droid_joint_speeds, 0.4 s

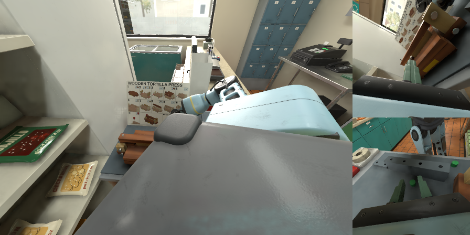R joints 71 79 -98 88 -55 96 -145, 188 -444 869, -69 52 -50, 60 80 0, 34. L joints 55 7 -100 101 -55 -47 -161, 336 -204 933, 61 -79 0, -20 -16 -97, 0. Torso joints 490. Base. Head -62 41. Camera 90 -74 1421, 35 -66 -66, -88 -47 0

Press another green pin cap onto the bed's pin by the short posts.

[-0.12, -0.06, -0.04, -0.01, -0.01, -0.15, -0.04, 0.69, 0.00, 0.00, 0.00, 0.00, 0.00, 0.00, 0.00, 1.00, 0.000, 0.000, 0.000, 0.000, 0.00, 0.00]
